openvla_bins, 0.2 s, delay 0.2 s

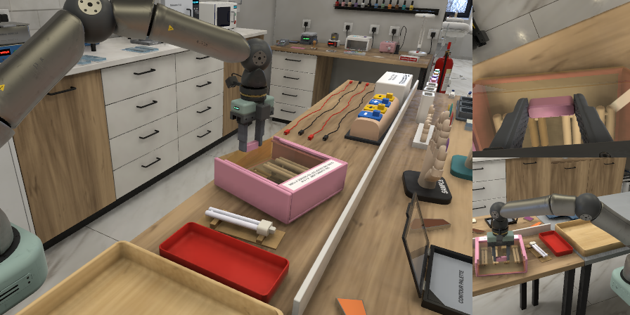R 38 -36 962, -3 91 42, 72 -27 64, 47. Camera 1283, 3 -91 -42

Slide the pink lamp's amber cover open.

109 120 145 128 128 128 87
